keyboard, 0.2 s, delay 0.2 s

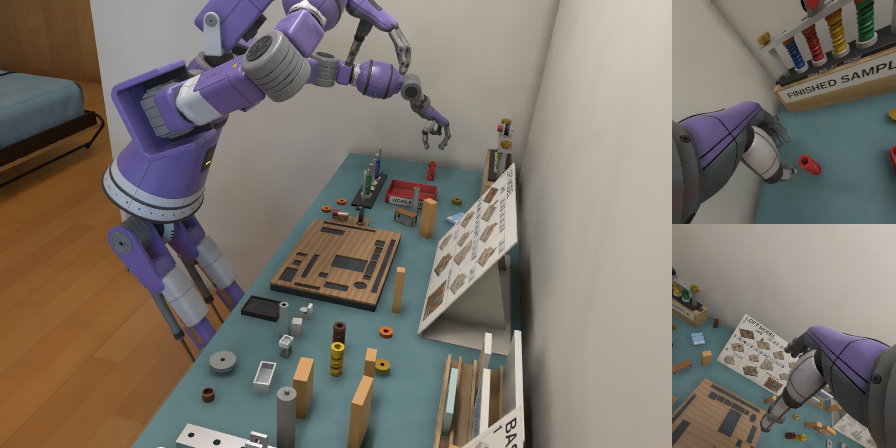R 99 248 1188, 0 100 0, 96 0 -27, 96, tips 15 -12 123, 21 106 124, 4 106 125, -13 107 122. L 369 629 1776, 0 100 -1, -97 0 -25, 36, tips 15 -22 124, 24 -72 126, 7 -73 125, -10 -40 66. Base. Camera 1552, 3 47 88, 100 -6 0

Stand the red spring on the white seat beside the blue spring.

L> d1 f11 s3
